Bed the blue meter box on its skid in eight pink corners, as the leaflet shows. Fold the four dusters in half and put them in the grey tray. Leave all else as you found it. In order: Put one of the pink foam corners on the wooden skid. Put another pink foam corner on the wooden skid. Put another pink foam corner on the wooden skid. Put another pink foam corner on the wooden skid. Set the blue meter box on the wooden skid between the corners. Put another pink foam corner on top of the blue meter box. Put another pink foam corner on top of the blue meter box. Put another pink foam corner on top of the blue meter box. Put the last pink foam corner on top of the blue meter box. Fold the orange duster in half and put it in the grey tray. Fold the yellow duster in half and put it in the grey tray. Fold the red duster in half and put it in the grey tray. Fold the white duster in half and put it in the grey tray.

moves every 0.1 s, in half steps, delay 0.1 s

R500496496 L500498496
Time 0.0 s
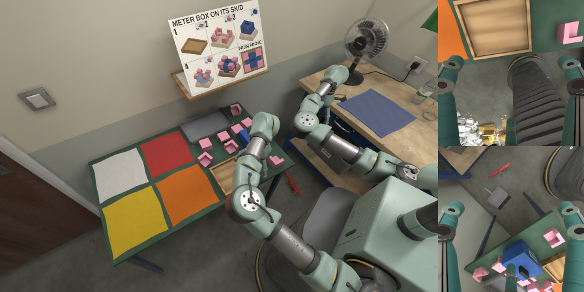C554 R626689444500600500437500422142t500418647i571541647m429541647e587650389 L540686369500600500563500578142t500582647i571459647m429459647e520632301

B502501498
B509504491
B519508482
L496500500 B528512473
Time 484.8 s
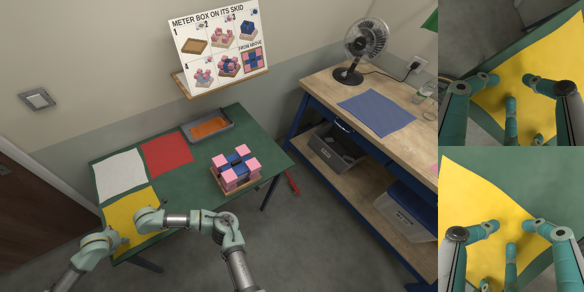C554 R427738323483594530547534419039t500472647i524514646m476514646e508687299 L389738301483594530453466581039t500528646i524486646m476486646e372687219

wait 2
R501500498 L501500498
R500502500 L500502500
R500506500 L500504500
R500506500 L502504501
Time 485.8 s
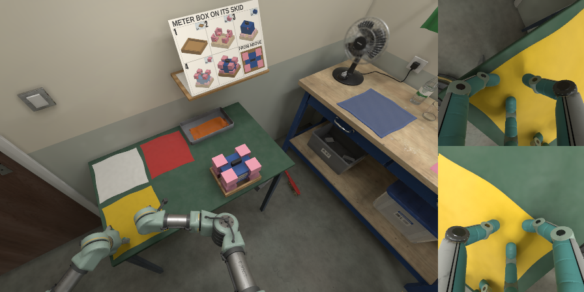C554 R427740323483594530547535419039t500472647i524514646m477514646e507688299 L389740301483594530453466581039t500528646i524486646m476486646e372688219

R502506501
Ri500500501
R504506497m498500501 L502504496i501499501m499499501
R505506494 L505504494
R509506487 L509504487
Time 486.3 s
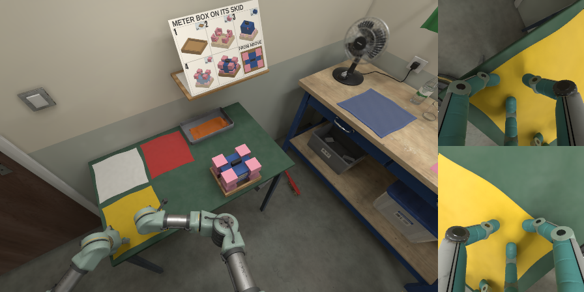C554 R427740323483594530547534419039t500472647i524513646m477513646e507688299 L389740301483594530453466581039t500528646i524487646m476487646e372688219

R514508480m497502501 L512506479i501498502
R515508474i501503501 L515508474m498497501
R517510470i501505502m498506502 L517508470i501495502m498495501
R518510469i502507502m497507502 L519510469i502492502
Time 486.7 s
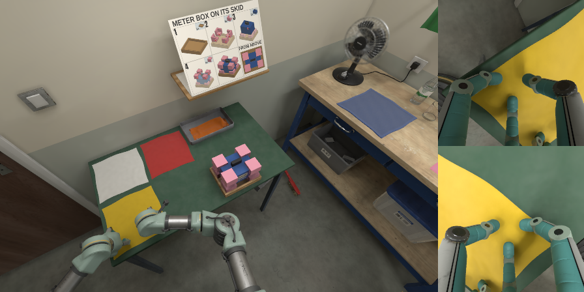C554 R429740321483594530547535419036t500472647i523509646m476509646e510689299 L391740299483594530453465581036t500528646i523491646m476490646e371689217

R519512469i503508502 L519512469i502491502m498493502
R519514469i503509502m497509502 L517514470i503491502m498492502
R517516470i504510502m496510502 L517516470i503489502m497491502
R517516470i505512503m496511503 L517516470i503487502m497490502
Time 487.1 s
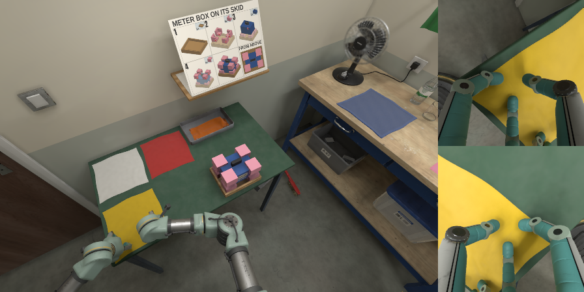C554 R431740317482593531547536419035t500472647i522508645m476508645e512690300 L393740295483594531453465581035t500528646i523492646m477491646e369689215

R516518472 L516518472i504486502
R514518476i506514503m495513503 L514518476i505484503m496488503
R512518479i506515504m495514504 L512516479i505483503m496487503
Ri507516504m494515504 L511516483i506482503m495486503
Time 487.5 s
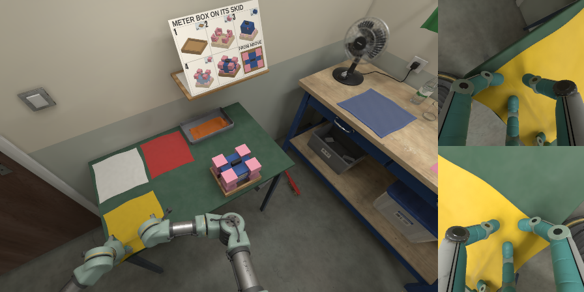C554 R433741314482593531546536419035t500472647i522507645m476507645e514690300 L395740292483593531453464581035t500528646i522492645m477491645e368689214

Ri507517504 Li506481504m495485504
Ri508518504m494516504 Li506480504m495484504
Ri508519504m494517504 Li507480504m495483504
Ri509520504m494518504 Li507480503m494483503
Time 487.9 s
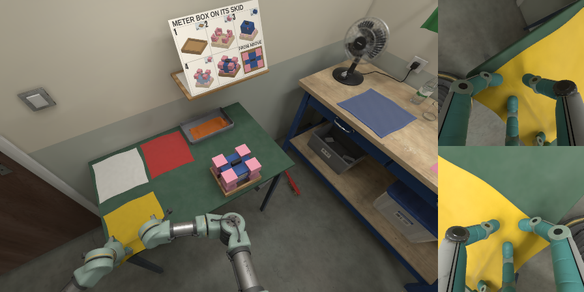C554 R433740314482593531546536419036t500472647i523508645m476508645e514690300 L395740291482593531453464581036t500528646i522490645m477489646e368689213

Ri509521504m494519504 Li508480503m494483503
Ri509522503m494520503 Li508479503m494483503
R506520487i509522503m494521503 Lm494483503
R507520486i509522503m494521503 L509520487i509479503m493482503
R511518483i509521503m494522503 L511518483
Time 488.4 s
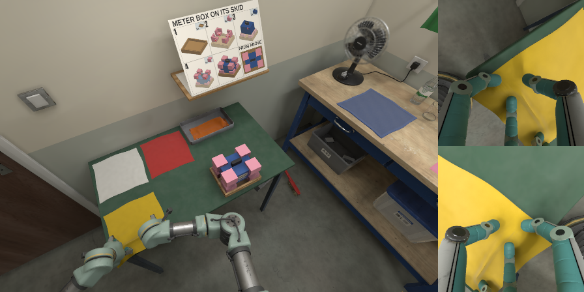C554 R433740314482593531546536419038t500472647i524513646m476511646e514690300 L395740292482593531453464581037t500528646i522487646m477487646e368689213

R512518479i509521503 L512518479i510479503
R513518478m494521503 L513516478
R514518476i509519503 L514518476i510480503
R514518476m493520502 L513518478m493484502
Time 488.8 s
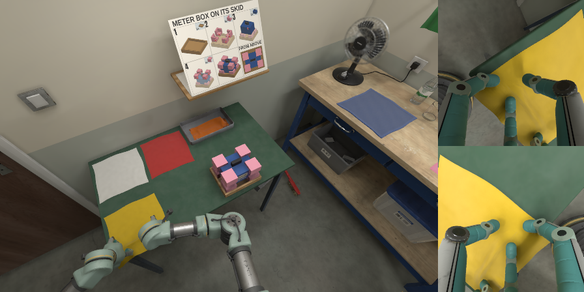C554 R434739312482593531546536419040t500472647i524516646m476515647e514689300 L396739290483593531453464581040t500528646i523485646m476485647e368689213

R512520479i509518503m493519502 L512518479
Li510482503m493485502
Ri509517503
Ri508516503m492516502 Li510483503m493487502
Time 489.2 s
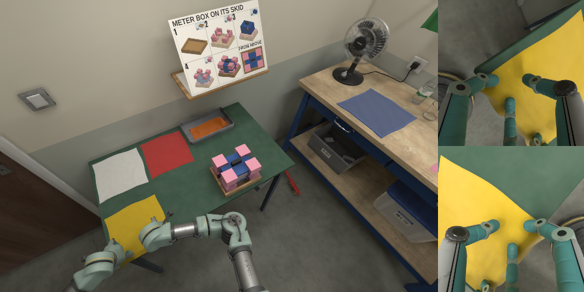C554 R435739311482593531546536419041t500472647i524516647m476516647e515689300 L397739289483593531453464581041t500528646i524484646m476484647e367689212

hold
Ri508515503m492515502 Li510483503
Li511484503m493489503
Rm492514503
Ri509514503 Lm493490503
R508518488t500499500i510515503m491514503 L507516490t500501500i512484503m492490503
R507510490m491513503 L506508492
R507500490t500497500i512516503m489514503 L506498492497500501500t500503501i514483503m489489503
R510488489500500500500i512515502m489514502 L506486487501500503500t500503500i515484502
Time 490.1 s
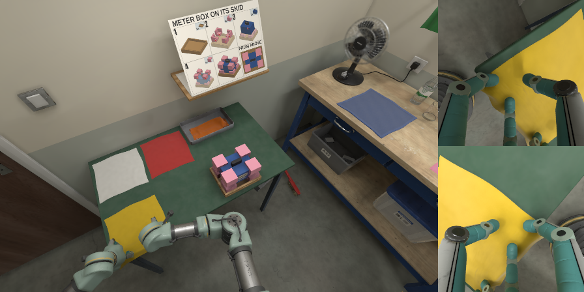C554 R435739311482594531547535419043t500471647i525517647m475517647e515689300 L397739288483594531453465581043t500529646i524483647m475483647e367688213

R513478486505500503500t500496500i514514501m487513501 L508476484505502504500t500505500i517485501m487490501
R521476479514500507500t500496500i514510500m489511500 L510476476513500509500t500504500i513488500
R525476472522500511500t500495500i508502499m495499499 L513476469521500512500t500505500i505500499m497502498
R528482465526500515500t500495500i499492498m501491498 L516484459526500515500t500505500i496510498m502507498
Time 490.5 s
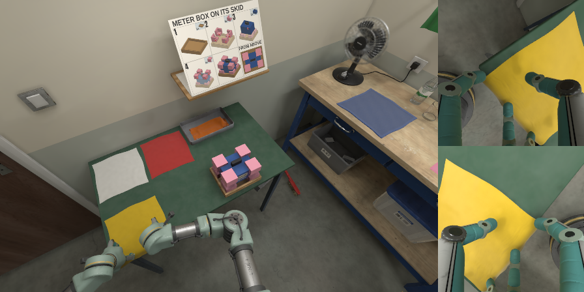C554 R437736308480591535546540421071t500466647i538531649m463531649e518688301 L398735286480591535454460579072t500534647i541467649m463473649e365687210

R529486463528500516500t500493500i498491498m501491498 L517486455530500517500t500507500i496511498m501506498
R527490462530500517500t500494500i497493499m501494499 L517492455530500517500i497507499
R527496464530500517500t500494500i500498500m499499500 L518498458530500517500t500506500i500502499m498500499
R526514466530500517500 L516514463530500517500
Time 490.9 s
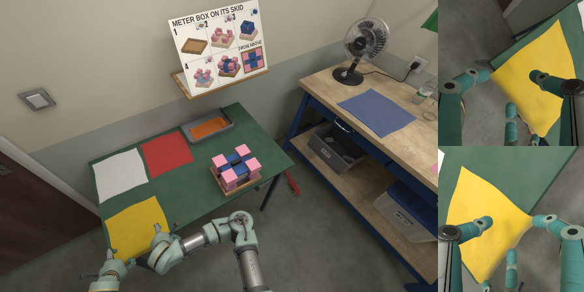C554 R442733302471581551541558430068t500459647i537522647m463522647e523691301 L401733279471581551460442570068t500541647i537478647m464479647e363691204

R524534469528500516500t500497500i502501500m498501500 L515532465530500517500t500503500i502500500m497499500
R519548474526500515500 L512548470528500516500
R517552479524500514500 L510552474524500514500t500501500i502499500m498499500
R513548482521500512500t500499500m499500500 L510548480521500512500t500501500i501499500
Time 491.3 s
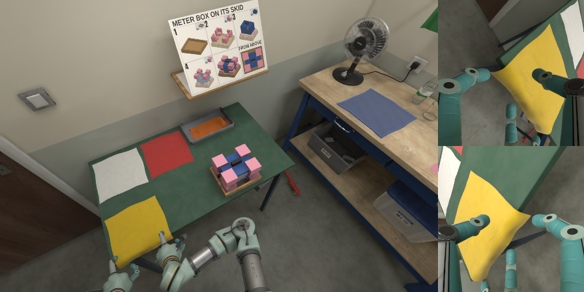C554 R445739298464568563534573441073t500456647i539523647m462523647e527702296 L403739273463568564466426559072t500544647i539478647m462478646e366702197

R511542486517500511500 L508540484517500511500
R507530490513500509500 L505530489512500508500
R505520494511500505500 L504522491509500504500
R503510495 L503510495505500503500
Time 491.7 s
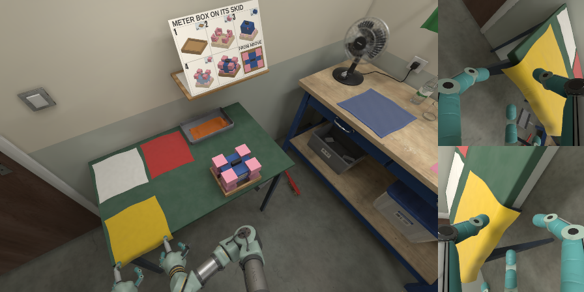C554 R447746296460559570529581449074t500455647i539523647m461522647e530708292 L404746271459559570471419551074t500545647i539477647m461478646e368708194

L502504496
hold
hold
hold
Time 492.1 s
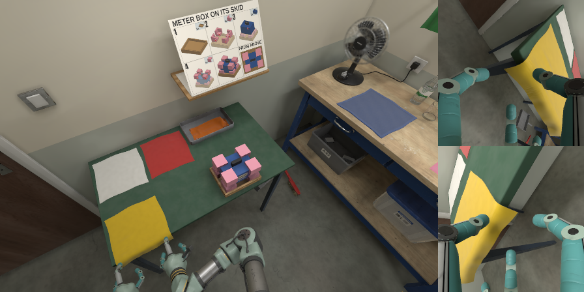C554 R447747295459558571529582450074t500455647i539523647m461522647e529709292 L404747271459557571472418550074t500545647i539477647m461478646e368709193

hold
hold
R500498500
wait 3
L502498501
R497500501503500504500 L503500504504500502500
R495504502505500504500 L504504506505500503500
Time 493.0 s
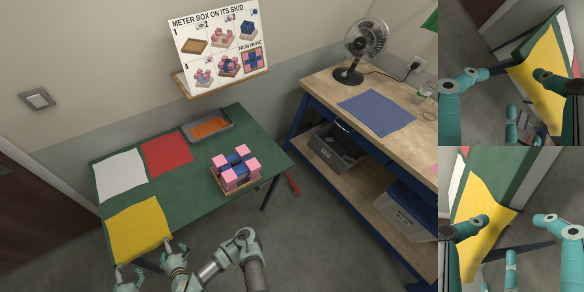C554 R447748296459558571529582450074t500455647i539523647m461522647e529709292 L404747271459557571472418550074t500545647i539477647m461478646e368709193

R494506504506500505500 L503506508506500505500
R495506502507500504500 L503506508506500505500
R493506501509500504500 L505506509507500504500
R493506501509500504500 L505506509509500504500
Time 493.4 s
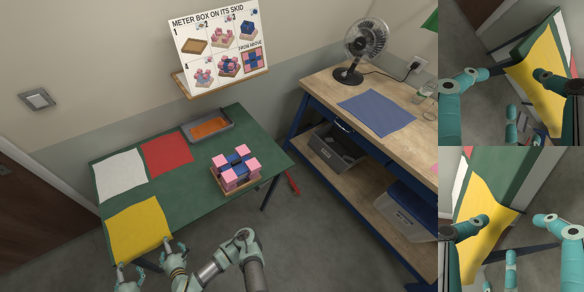C554 R446749297458554573527584454074t500455647i539523647m461522647e529710291 L404749273457553573474415546074t500545647i539477647m461478646e370710194

R492506503506500505500 L505506509509500504500
R492506503506500505500 L504506511507500504500
R492506503506500505500 L504506511507500504500
R492506503507498504500 L504504511507500504500
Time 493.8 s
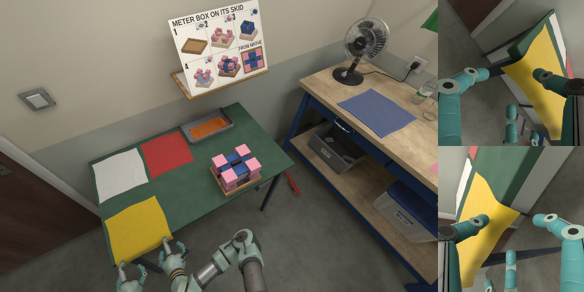C554 R444750297456549576524587457074t500455647i539523647m461522647e528711290 L405750275456549576476413542074t500545647i539477647m461478646e371712195

R493504505507500504500 L503504508506500505500
R493500505507500504500 L502502510507500504500
R493500505507500504500 L499502511507500504500
R492500507507500504500 L499500511507500504500
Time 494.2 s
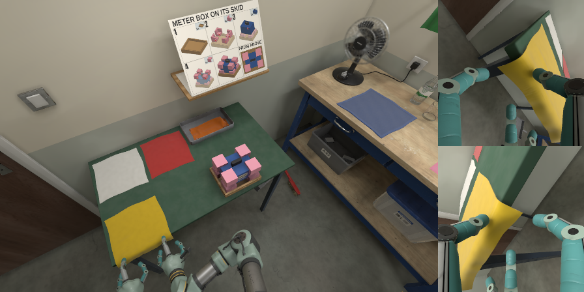C554 R442751298455544578522590461074t500455647i539523647m461522647e526711290 L405751277455544578478410538074t500545647i539477647m461478646e372713196

R492500507506500505500 L497500512
R491498509505500504500 L497500512505500504500
R492498507505500503500 L497498512505500503500
R491498509505500503500 L499498511505502503500
